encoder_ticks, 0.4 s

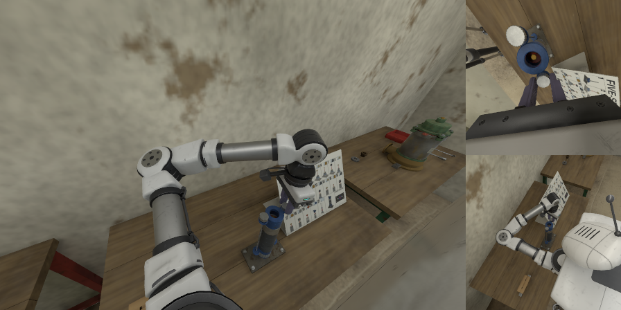R joints -4 96 72 126 75 101 160, 432 -316 310, 1 1 -100, 97 -24 0, 26. Torso joints 670. Base. Camera 248 -38 734, 71 -35 -61, -44 -90 0
1997,3142,2872,3481,2897,3197,3870,26,670,0,0,2048

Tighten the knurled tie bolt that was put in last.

1999,3138,2870,3481,2899,3199,3904,39,670,0,0,2048
